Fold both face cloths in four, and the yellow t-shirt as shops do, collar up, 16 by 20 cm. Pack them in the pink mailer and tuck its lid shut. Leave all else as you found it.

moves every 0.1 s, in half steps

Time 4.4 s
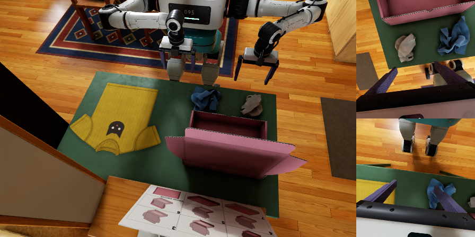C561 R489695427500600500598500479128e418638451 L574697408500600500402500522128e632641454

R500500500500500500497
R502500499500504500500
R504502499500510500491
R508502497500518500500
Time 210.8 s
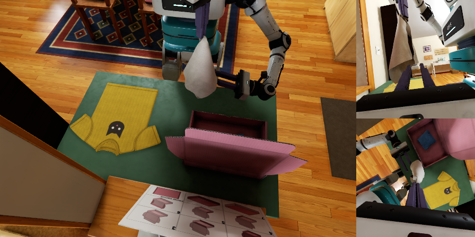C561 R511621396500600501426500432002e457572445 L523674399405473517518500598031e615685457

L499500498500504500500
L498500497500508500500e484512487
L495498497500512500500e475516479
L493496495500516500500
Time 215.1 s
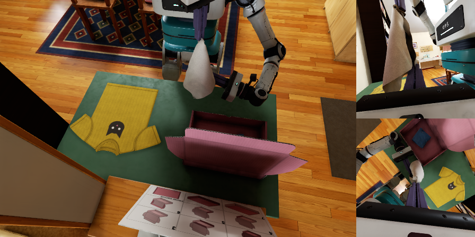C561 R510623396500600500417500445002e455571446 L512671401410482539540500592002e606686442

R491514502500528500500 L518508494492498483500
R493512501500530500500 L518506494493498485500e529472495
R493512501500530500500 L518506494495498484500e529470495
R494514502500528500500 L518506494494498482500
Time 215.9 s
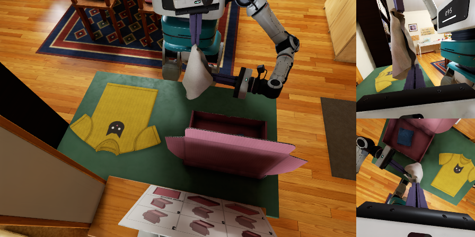C561 R506629397501600500401501488002e451569448 L521674398407511536536500593002e617675441

R493514501500530500500 L518504494494498482500
R491512502500528500500e502492512 L518502494493498485500
R491512502503528500500 L518502494493498485500
R494512502504528499500 L516502495495498484500
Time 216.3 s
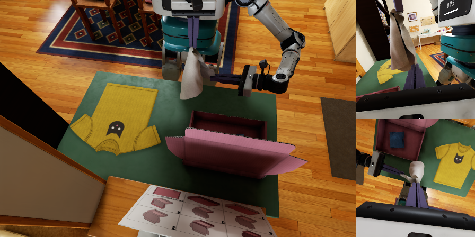C561 R504632397501600500401500510002e451567450 L525675397409524534535500594002e621670440

R493514501506526498500 L515500493495498484500
R492514499507528499500 L515500493495498484500
R493512501509528498500 L513498494495498484500
R494512502508526497500 L513498494495498484500
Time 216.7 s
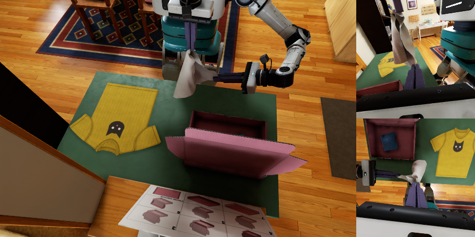C561 R503635398502600506405501531002e450568449 L528675395412537531533500594002e623665439

R491512502508528497500 L513498494495498484500
R491512502508528497500 L513498494493496485500
R493512501508526497500 L513498494493496485500
R494512502509524495500 L511498494496498485500
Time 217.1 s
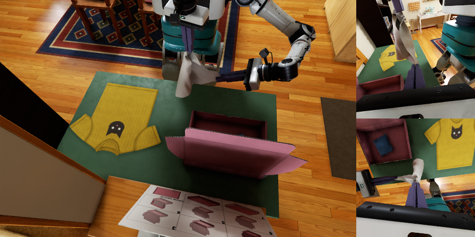C561 R501637398507599510413501550002e448569448 L531674394417548527531500595002e625660438

R497508500505516496500 L506500498498500491500
R499502498502506499500 L502500499
hold
hold
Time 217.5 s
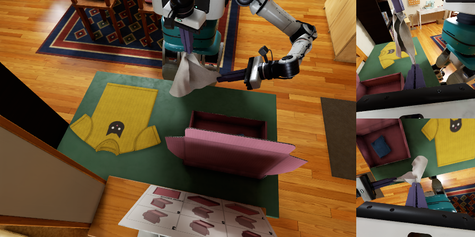C561 R501638398509599512417501556002e446569447 L532674394419552526531500595002e625659437

hold
hold
R498506501505510496500 L506498498497498492500
R494510502508522494500 L510496497496498485500
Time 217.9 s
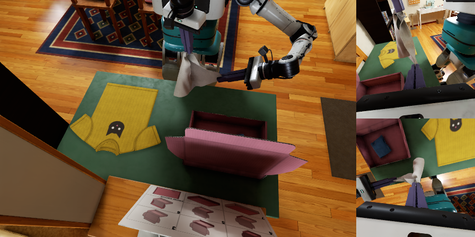C561 R501639398510599513419501558002e446569447 L532674393420554526530500595002e626658437

R490512500508526491500 L509494495495498484500
R493512501510526490500 L509494495496498485500
R494512502511526491500 L509494495496498485500
R494512502509526493500e467508493 L509494495496498485500
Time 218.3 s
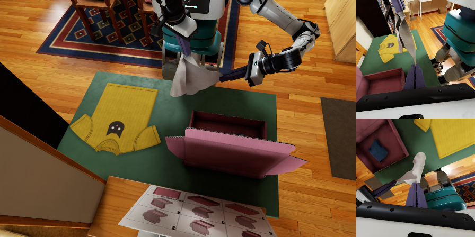C561 R499641398520596517432501573002e440570446 L534673392426564523529500596002e626655434

R493512501508526491500 L508492497495498484500
R493512501507526489500 L508492497495498484500
R493512501507526489500 L508492497496498485500
R493510501505526491500 L508490497496498485500
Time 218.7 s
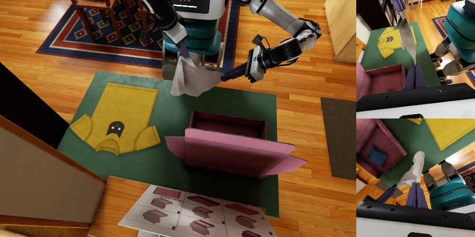C561 R498644398531594518448501585002e432571446 L536671392434573519528500596002e625653431

R493510501504524489500e458504508 L505490496496498485500
R491512502506524488500e450510504 L505490496496498485500
R491512502506526488500e454510506 L505490496495498484500
R494512502504526489500 L505490496495498484500
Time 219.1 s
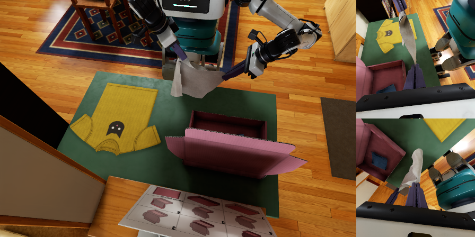C561 R496647399542590514465501594002e423573448 L537669391443581515526500597002e623651427

R494512502504526489500 L503490498496498485500
R493510501504526489500 L500490497496498485500
R493510501503526488500e458508515 L500490497498498484500
R493512501500526487500e451514516 L499488498498498484500
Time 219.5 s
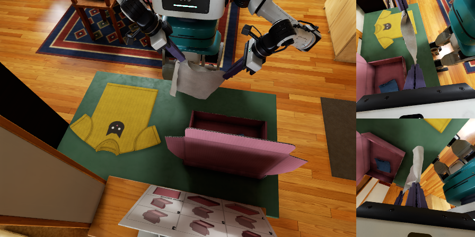C561 R495649399552585507485501599002e415573451 L538666390452587512525500597002e619649421

R493512501500526487500 L499488498495498484500e482480474
R493510501500524487500 L500488497495498484500e487474477
R494510502500524487500 L502488499496496485500e485474478
R493512501500526487500 L499488498496496485500e483476478
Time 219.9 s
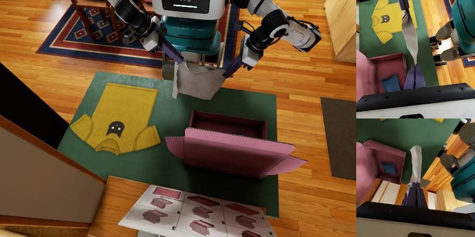C561 R493652399560580497504501600002e406575456 L538664390463593509523500597002e615644416

R493512501501524489500 L499488498496498485500e484476480
R493510501500520490500 L500488497497498487500e485476481
R496506501499516493500 L500492497498498491500e490480487
R498504501499510496500 L500496500499500496500e495484494
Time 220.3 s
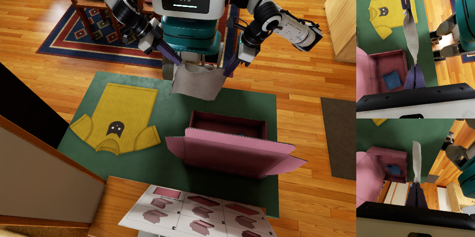C561 R492654399565575487519501598002e402575460 L538661389472596506521500598002e612639412

R500502500 Le499492498
L500500500500500500500
hold
hold
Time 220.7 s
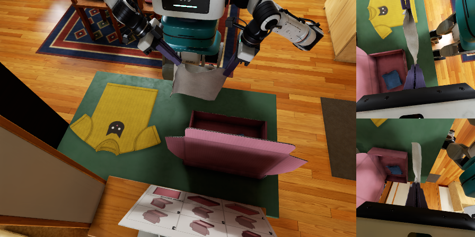C561 R492654399565574486521501598002e401576461 L538661389473596506521500598002e612639412

hold
hold
hold
hold
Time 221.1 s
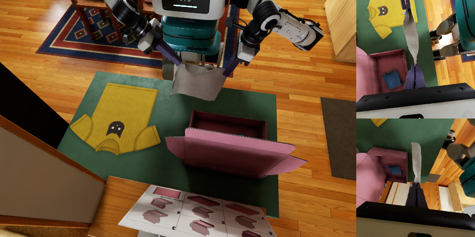C561 R492654399565574486521501598002e401576461 L538661389473596506521500598002e612639412

hold
hold
hold
hold
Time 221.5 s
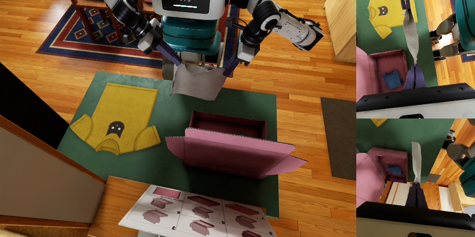C561 R492654399565574486521501598002e401575461 L537661389473596506522500598002e612639412

hold
hold
R500500500500502500500
hold
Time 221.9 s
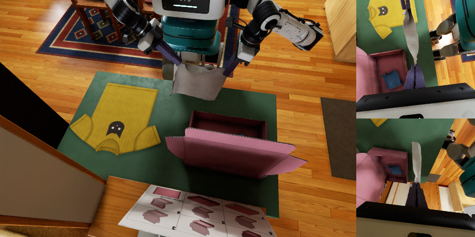C561 R492654399565574485521501598002e401575461 L537661389473596506522500598002e612639412

hold
hold
hold
R502502509 L503502508e508494507
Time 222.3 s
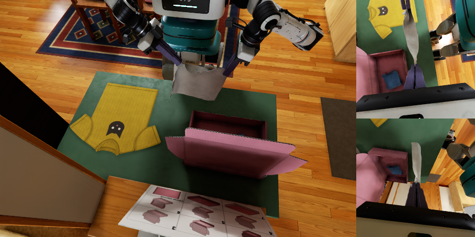C561 R492654399565574485522501598002e401575461 L537661389473596506522500598002e612639412

R503506520 L509504518e517488515
R506512533 L513506533e531484526
R509516544502500499500 L516510543e532488531
R511516550 L517512548e532496534
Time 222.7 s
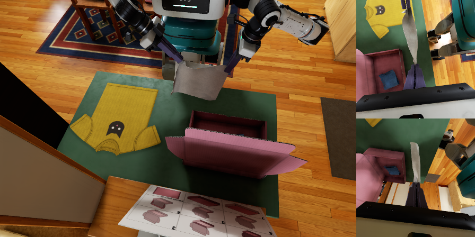C561 R493657406565574485522500598002e401574464 L540663396473596505521501598002e618636417

R511518550 L516512549
R511518550 L516514549502500499500
R511518550 L513516548
R510518548 L510516548
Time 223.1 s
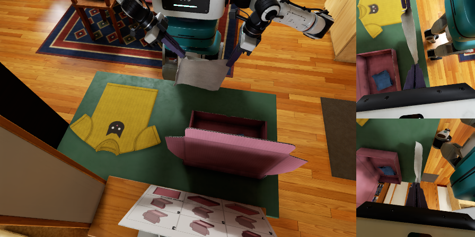C561 R496660417565574485522500598002e401572467 L543666406473596505521500598002e624636424

R510518548 L510516548
R510516545 L510516545
R508514539 L511514540
R505510529 L507510528
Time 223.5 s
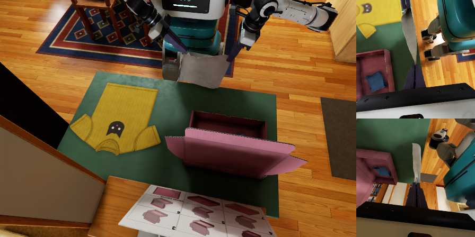C561 R498664427565574485522500598002e402570469 L545669416473596506521500598002e630634432

R504506518 L504508518
R502504509 L502504509
hold
hold
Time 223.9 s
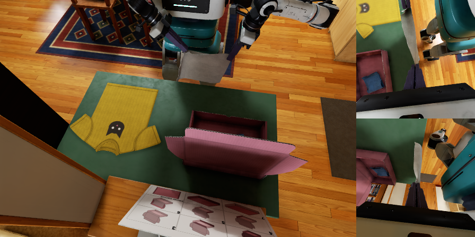C561 R498665429565574486521500598002e402570469 L546670419473596506522500598002e631633435

hold
hold
R499504493 L499506496
R497510487 L498512488
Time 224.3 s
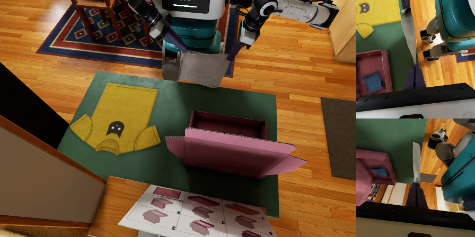C561 R498665429565574486521500598002e402570469 L546671418473596506522500598002e631633434

R495520481 L495520478
R494526474 L493526472500498500500
R494530469 L492528471
R494530469 L494528469
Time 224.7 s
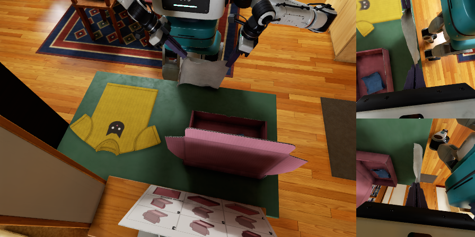C561 R497671423566574486521500598002e402574462 L545676413473596506521499598002e629636432

R492528468 L494530469
R492528468 L494530469
R492528471 L494528469
R494528469 L494528469
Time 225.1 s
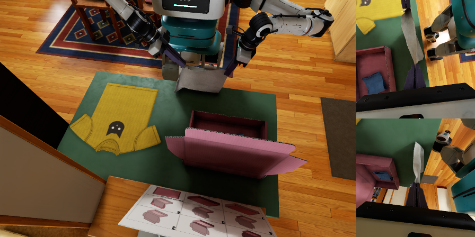C561 R496676417566574486521500598002e402579456 L543682407473596506521499598002e627639430

R494528469 L494528469
R494528469 L494528469
R491528469 L494528469
R491528469 L492526468
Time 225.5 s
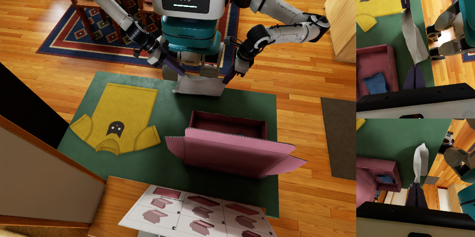C561 R494683410566574486521500598002e401585450 L542689400473596506521499598002e625643427

R492528468 L492526468
R495528468 L494528469
R494526469 L494528469
R492526468 L494528469
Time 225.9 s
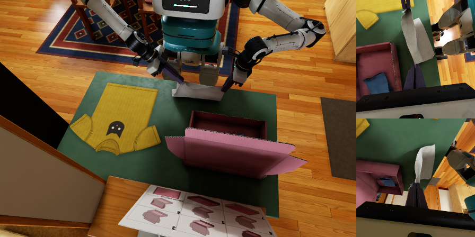C561 R493689403566574486521500598002e401591445 L540695393473596506521499598002e622646424

R492528468 L492528468
R494528469500502500500 L492526468e487508487
R494526469 L494526469e488506489
R492526468 L494526469
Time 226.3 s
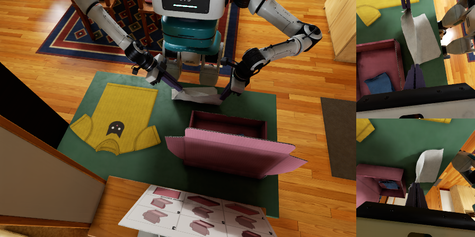C561 R491695396565574486522500598002e401597441 L539701386473596506521499598002e619649421

R492528468e498534484 L492528468
R492528468e500534484 L492528468
R493524472e500530487 L495524471
R496520475 L496522475
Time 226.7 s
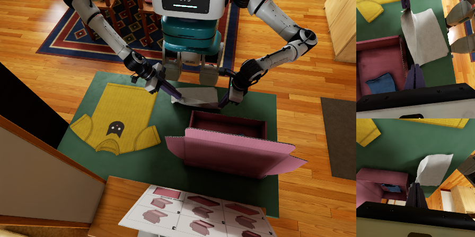C561 R490701389566574486522500598002e401605437 L537707379473596506521499598002e615652419

R495516481 L495516481
R496510488 L497510487
R498504494
hold
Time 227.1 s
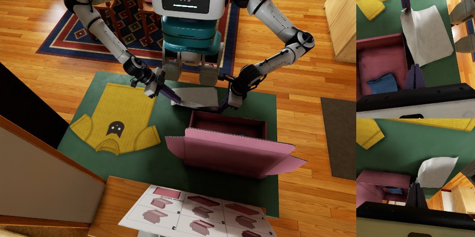C561 R489704386565574486522500598002e401607436 L536709376473596506521500598002e614653417

L500500500
hold
R502502499
R501504492500496500500 L503502500500496500500
R502506483500492500500 L506504501500492500500
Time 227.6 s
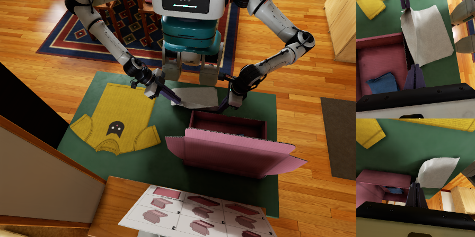C561 R489704385566574486521500598002e401608436 L537709376473596506520500598002e614653418

R504510476500486500500 L509506505500486500500
R505512471500482500500 L512506508500482500500
R504512476498480501500 L512506511498480501500
R503508488498480501500 L508504514501482502500
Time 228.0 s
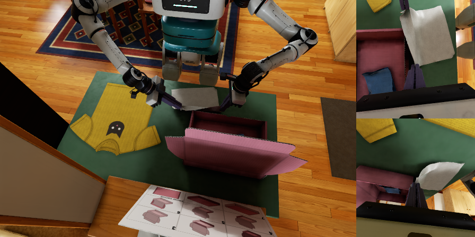C561 R490707380567574496506500600002e404615432 L539711378472596501506500600002e617652421

R502502499 L505502519501488502500
R502500512500496500500 L503500523500496500500
R500498526 L502500529
R499498534 L500500533
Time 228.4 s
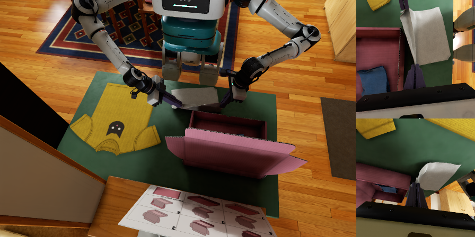C561 R490706383567574498502500600002e404616432 L540711383472596500502500600002e620651424

R500500538 L500500533
R501498543 L500500533
R501498540 L500500533
R500502536 L501500530
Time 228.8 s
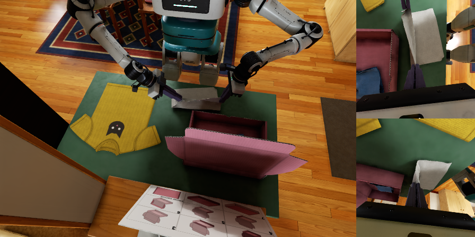C561 R490706392567575498502501600002e401612434 L540711391472596500503500600002e623650428

R500506533 L501504527
R500508533 L500508526
R500512533 L500510526
R501514530 L501510524
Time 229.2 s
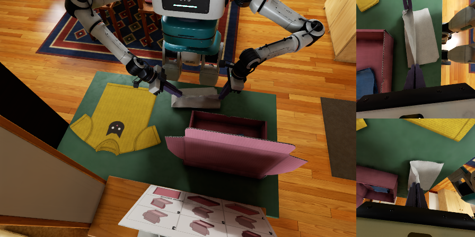C561 R491708398567574498502500600002e399611436 L540712396472596500503500600002e625650430

R501516530 L501512524
R501518530 L500516523
R500520528 L500516523
R501518527 L502514522
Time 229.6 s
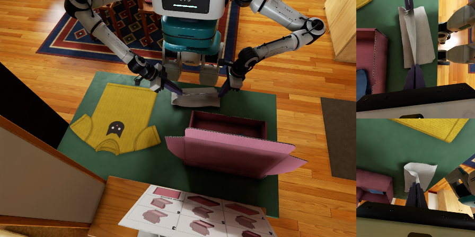C561 R491712405567574498502500600002e398612437 L540716401472596501503500600002e627649432

R501520527 L501514520
R500520526 L501516520
R500522523 L501518520
R501522524 L501518520
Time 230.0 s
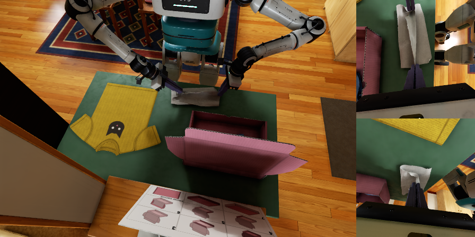C561 R491717411567574498502500600002e398614436 L540719406472596501503500600002e628649434

R500522523 L501520517
R499520518 L500518513
R500516513 L500512510
R499510508 L501508507
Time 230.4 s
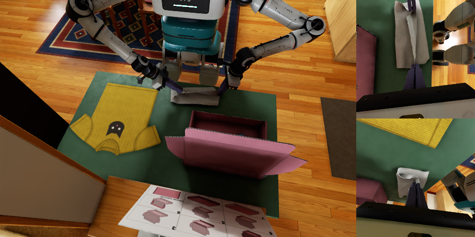C561 R491721414567574498502500600002e398617436 L540723409472596501503500600002e628650436

hold
hold
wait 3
R498496497 L500496497
R494490492 L498490494
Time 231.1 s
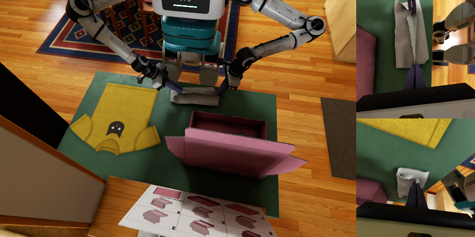C561 R491721414567574498502500600002e397617436 L540722408472596501503500600002e628650436

R490482485 L496484488
R487476480 L495478484
R487474477 L496478482
R487476477 L497478480
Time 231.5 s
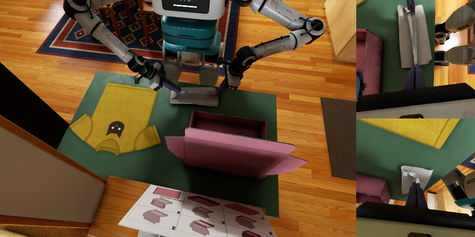C561 R488715410567574498502500600002e396614438 L539718405472596501503500600002e627650434

R487480474 L497480480
R489482473501500502500 L497482477
R489484473 L500484477500498497500
R490486472 L499486476
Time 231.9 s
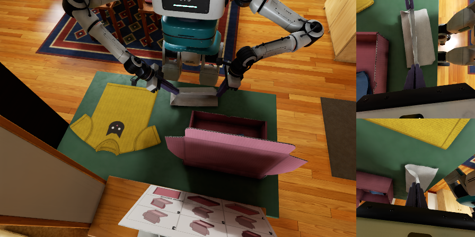C561 R486711404567574499502500600002e395613439 L537714400472596501502500600002e625651431

R492488471 L500488474
R494490469 L502490473
R495490465 L503490472
R497490464 L505490471e492494486
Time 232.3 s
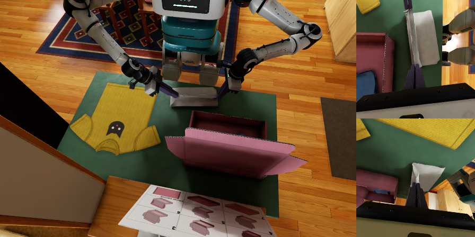C561 R486709397567574499502500600002e396613438 L537711394472596501502500600002e623651428

R497492464 L504490469
R497494464 L504494469
R498498466 L505496471
R497500467 L505498471
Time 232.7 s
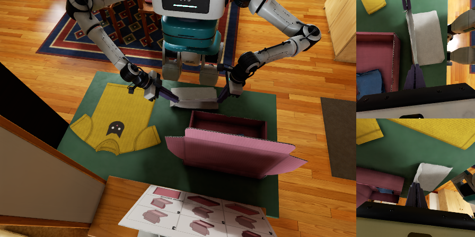C561 R486708390567574499502500600002e399614436 L537710388472596501502500600002e621651425

R497504467 L503502472
R495510468 L504504473
R496518470 L504506473
R496522470 L503508475
